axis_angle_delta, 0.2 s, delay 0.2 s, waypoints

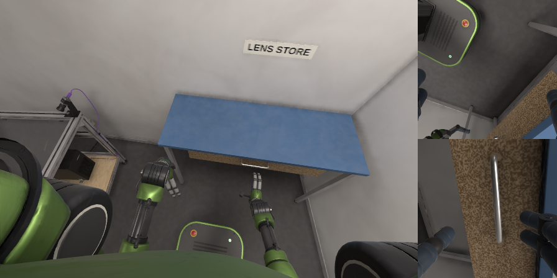R 452 -192 754, 94 0 -33, 33 0 94, 70, tips 0 -44 145, 12 43 146, -12 43 147. L 326 214 948, 0 -14 -99, 90 42 -6, 126, tips 0 75 145, 12 -74 147, -12 -74 147. Base. Camera 98 11 1730, 51 9 -86, 17 -99 0

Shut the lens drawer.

right position: -3.5 -0.6 1.0; rotation: -0.04 1.00 0.00 3.8; gripper: 8.9; thumb: 0.0 -0.8 0.0; index: 0.0 0.9 0.0; middle: 0.0 0.8 0.0
left position: 0.0 0.0 0.0; rotation: 0.44 0.03 -0.90 0.5; thumb: 0.0 0.0 0.0; index: 0.0 0.1 0.0; middle: 0.0 0.1 0.0
base: 0.0 0.0 0.0
